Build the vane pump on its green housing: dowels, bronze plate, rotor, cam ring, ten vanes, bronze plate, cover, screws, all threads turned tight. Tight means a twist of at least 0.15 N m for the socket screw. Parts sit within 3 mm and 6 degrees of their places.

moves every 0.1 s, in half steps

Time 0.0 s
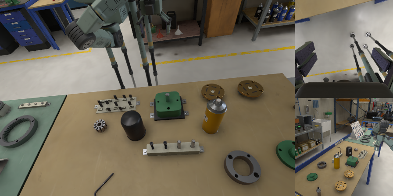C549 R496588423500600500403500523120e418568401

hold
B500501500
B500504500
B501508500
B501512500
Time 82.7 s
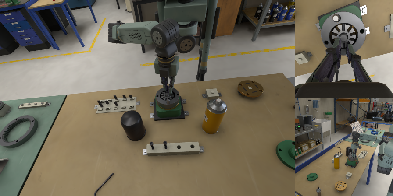C549 R505621362500600500406500533013e450585429

hold
R500490500
R500476500
R492466501500504500500
R481464502500508500504
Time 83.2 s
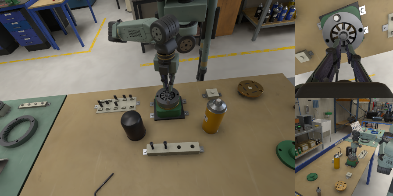C549 R504617362500600500406500534013e451583429

R462470503500518500500
R443482505500530500500
R424494507500542500500e495494553
R409504507500550500500e495498559
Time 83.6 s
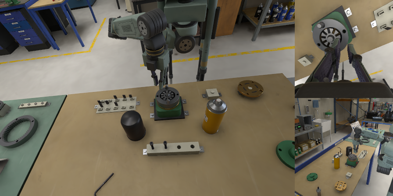C549 R493612363500600500414500552017e450581436

R397514510500556500500e496502561
R388522510500562500500
R385526511501566502500
R385532511501566502500
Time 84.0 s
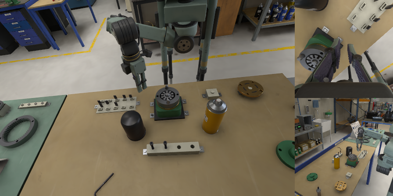C549 R471616365501600500444500583017e450583448

R387538510501566502500
R388544510498564501500
R403546508499558503500
R416546508499554503500
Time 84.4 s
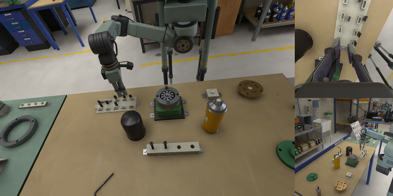C549 R449625367501600500485500599017e449586454

R433546506501544502500
R450544505500534500500
R468538501499522503500
R483530501499512503500
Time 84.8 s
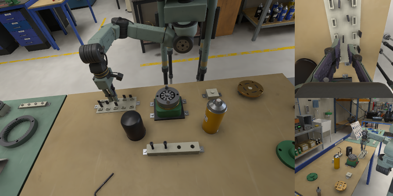C549 R437634368501600500512499599017e448590456

R493520499
hold
R500502500500500500500
hold
hold
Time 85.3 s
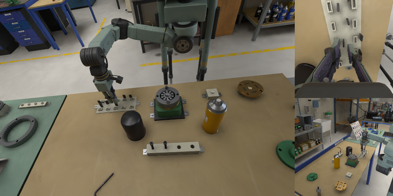C549 R437636368500600500514500599017e448591456

R500506500
R500516500500498500500
R500524500
R500524500500500500483
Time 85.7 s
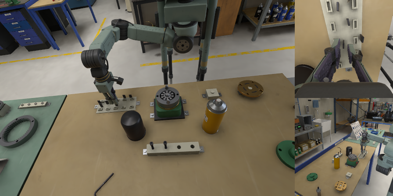C549 R437639368500600500513500599017e447592456

R500516500
hold
R500502500
hold
